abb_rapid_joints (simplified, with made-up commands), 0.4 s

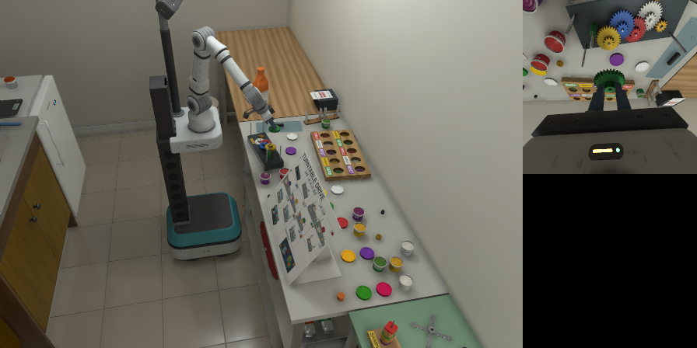R joints 52 7 120 38 44 -84, 421 -303 231, 49 6 -87, -13 99 0, 20. Torso joints 606. Base. Camera 24 -1991 1462, 14 73 -67, 98 -18 1
MoveAbsJ [51.5,6.6,119.7,37.6,43.9,-84.3], v10, fine, tool0;
g_MoveTo 19.5;
Set_torso [606.2];
Set_base [0.0,0.0,0.0];

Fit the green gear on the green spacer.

MoveAbsJ [57.3,11.1,119.7,40.4,43.0,-93.3], v150, fine, tool0;
g_MoveTo 15.9;
